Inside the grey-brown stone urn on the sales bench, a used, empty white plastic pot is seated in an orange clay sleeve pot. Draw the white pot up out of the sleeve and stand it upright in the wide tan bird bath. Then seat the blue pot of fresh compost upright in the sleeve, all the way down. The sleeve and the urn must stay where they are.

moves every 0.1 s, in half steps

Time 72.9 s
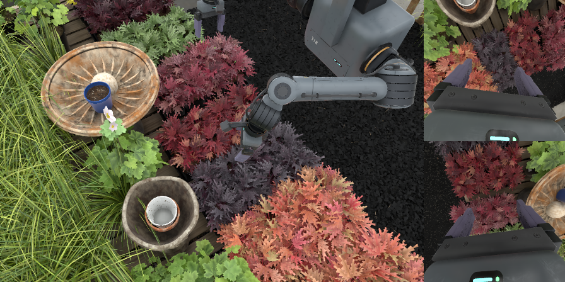C560 R498764530494597475415482451094e542691612 L523751394476596513507488599094e617684397

hold
B500500504
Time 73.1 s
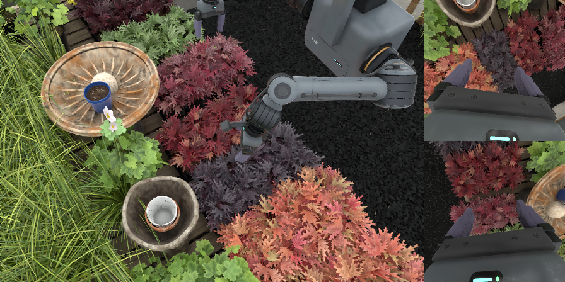C560 R498764530494597475415482451094e542691612 L523751394476596513507488599094e617684397

B501500513
B502501525
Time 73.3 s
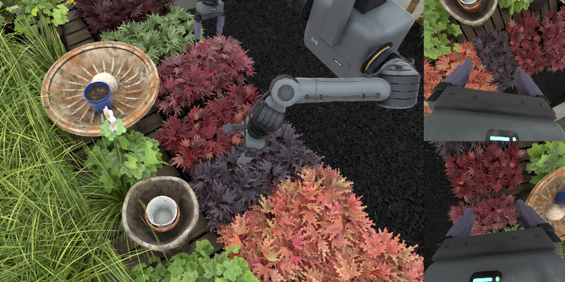C560 R498764528494597475416482449094e540691610 L525751392475596513505488599094e619684397

B502501537
B502501549
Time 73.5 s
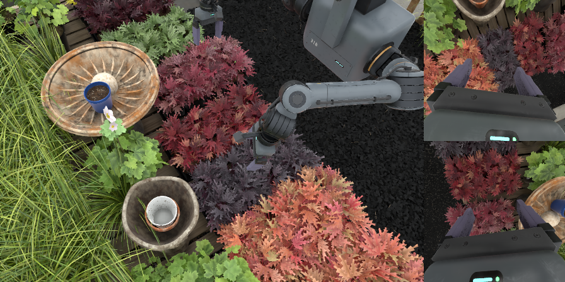C560 R497764517496597475420482443094e534691605 L533751384474596511498488599094e625684396

B503501558
B504502565
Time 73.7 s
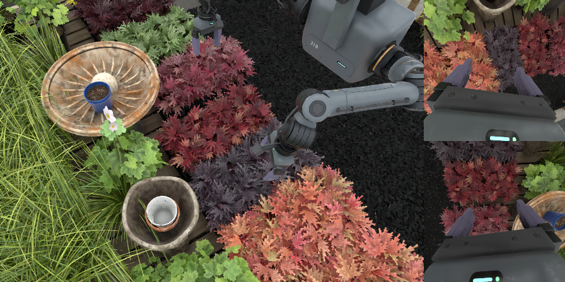C560 R496764504499597475425482436094e526691595 L545751375474596509489488599094e634684395

B504502571
B504502574
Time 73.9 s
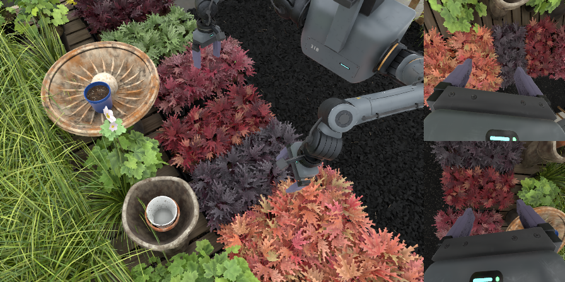C560 R497764488502597475433482428094e517691583 L561751365473596506478488597094e646684395

B504502575
B504502574
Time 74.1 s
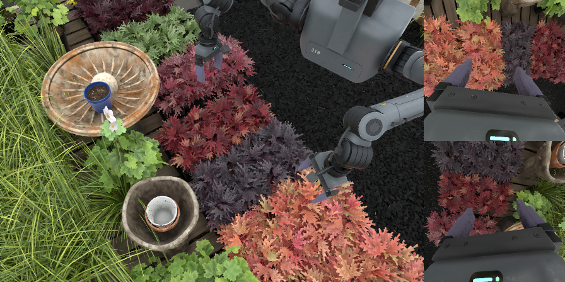C560 R499764476504597475440482422094e509691568 L573751359472596503469488594094e659684397

B504502570
B504502565
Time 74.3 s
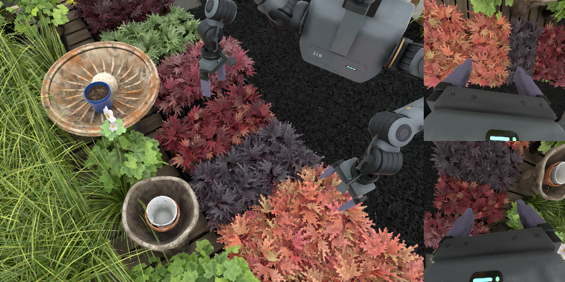C560 R503764461507597475448482416094e503691554 L590751353472596500459488591094e671684400

B503501557
B503501548
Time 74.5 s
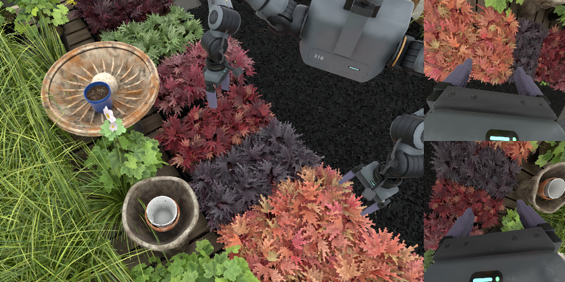C560 R509764447509597476458482411094e499691541 L607751349472596497450488586094e680684404

B502501537
B501501525
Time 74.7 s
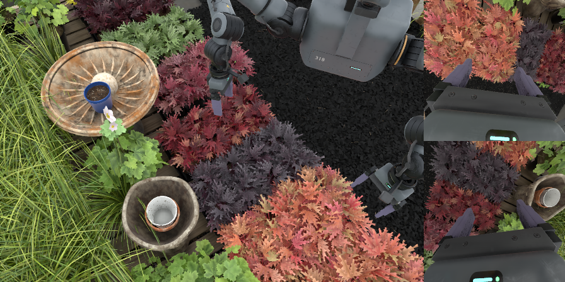C560 R512764440510597477463482409094e497691533 L615751347472596496445488583094e686684407

B501500513
hold
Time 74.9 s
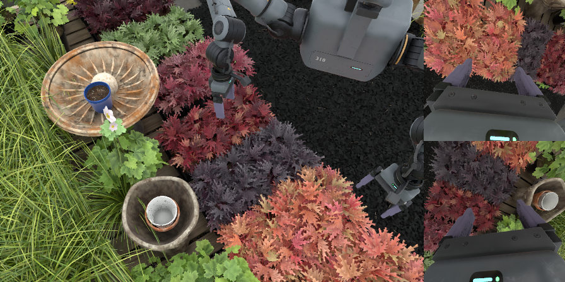C560 R513764438511597477464482408094e496691529 L617751347473596495444488582094e689684408

hold
hold
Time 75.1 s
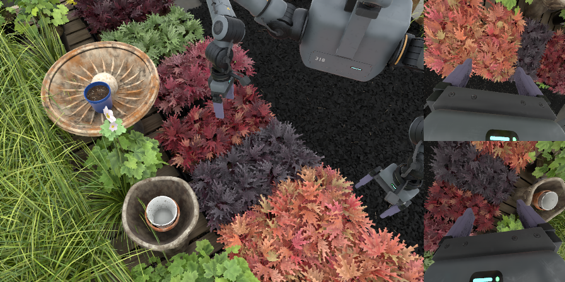C560 R513764438511597477464482409094e496691530 L617751347473596495444488582094e688684408

hold
hold
hold
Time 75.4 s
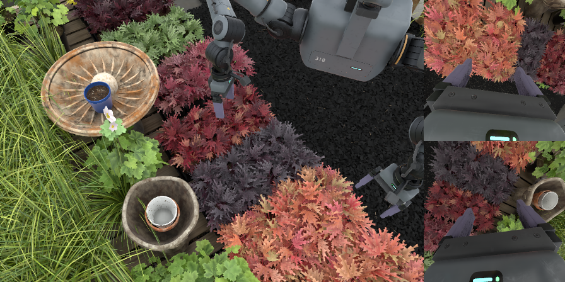C560 R513764438511597477464482409094e496691530 L617751347473596495444488582094e688684408

E490500
E466500
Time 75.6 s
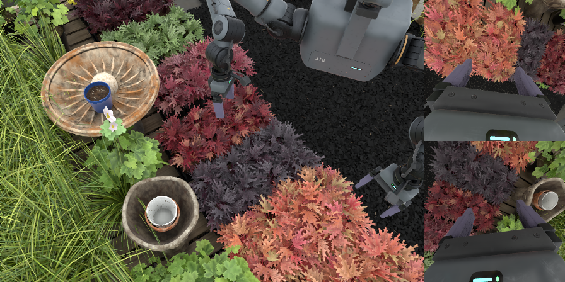C560 R513764438511597477464482409094e496691530 L617751347473596495444488582094e688684408

E432500
E401500
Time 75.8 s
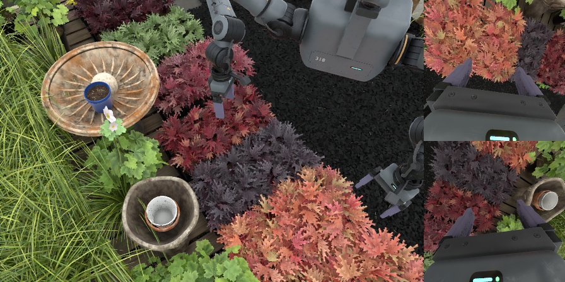C560 R513764438511597477464482409094e496691530 L617751347473596495444488582094e688684408

E380500
E375500
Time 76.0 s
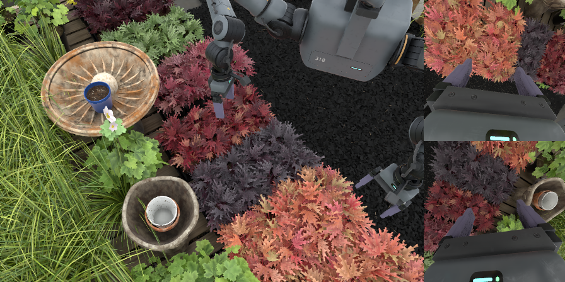C560 R513764438511597477464482409094e496691530 L617751347473596495444488582094e688684408

E387500
E415500
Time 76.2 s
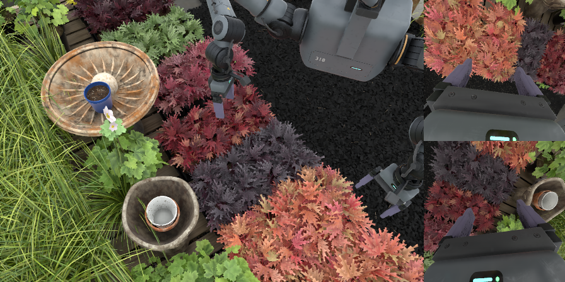C560 R513764438511597477464482409094e496691530 L617751347473596495444488582094e688684408

E450500
hold
